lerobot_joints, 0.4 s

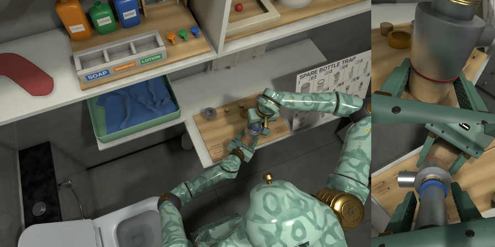R joints 121 49 -110 113 -110 97 45, 469 -229 963, 1 -2 -100, 24 97 -1, 52. L joints 53 2 -85 88 -10 -35 -106, 468 -226 845, 55 -80 -24, -83 -57 0, 61. Torso joints 268. Base. Camera 163 199 1898, 41 -14 -90, -35 -94 -1
{"right_j1.pos": 120.6, "right_j2.pos": 49.0, "right_j3.pos": -110.3, "right_j4.pos": 112.7, "right_j5.pos": -110.4, "right_j6.pos": 97.1, "right_j7.pos": 45.0, "right_grip.pos": 47, "left_j1.pos": 52.8, "left_j2.pos": 2.2, "left_j3.pos": -84.7, "left_j4.pos": 87.5, "left_j5.pos": -10.3, "left_j6.pos": -35.4, "left_j7.pos": -106.2, "left_grip.pos": 55, "t1.pos": 267.6, "forward.pos": 0.0, "left.pos": 0.0, "turn_left.pos": 0.0}

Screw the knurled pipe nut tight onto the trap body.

{"right_j1.pos": 122.9, "right_j2.pos": 48.8, "right_j3.pos": -109.7, "right_j4.pos": 111.5, "right_j5.pos": -109.0, "right_j6.pos": 99.7, "right_j7.pos": 42.6, "right_grip.pos": 47, "left_j1.pos": 52.7, "left_j2.pos": 2.1, "left_j3.pos": -84.7, "left_j4.pos": 87.5, "left_j5.pos": -10.7, "left_j6.pos": -35.4, "left_j7.pos": -106.2, "left_grip.pos": 47, "t1.pos": 267.7, "forward.pos": 0.0, "left.pos": 0.2, "turn_left.pos": 0.0}
